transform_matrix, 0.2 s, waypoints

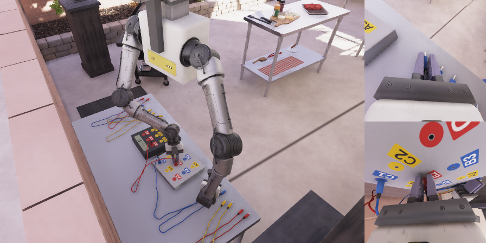R 201 191 51, 26 37 -89, -80 59 1, 11. L 137 425 22, -83 -34 -44, -38 92 0, 11. Base. Camera 768 846 1163, -50 -53 -68, -71 70 -2
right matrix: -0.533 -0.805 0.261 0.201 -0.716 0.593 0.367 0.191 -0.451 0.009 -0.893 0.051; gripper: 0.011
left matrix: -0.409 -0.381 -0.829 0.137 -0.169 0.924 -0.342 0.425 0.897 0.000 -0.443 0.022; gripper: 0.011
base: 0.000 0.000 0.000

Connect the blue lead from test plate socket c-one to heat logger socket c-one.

right gripper: 0.026
left matrix: -0.414 -0.382 -0.826 0.137 -0.170 0.924 -0.341 0.424 0.894 -0.001 -0.448 0.020; gripper: 0.000
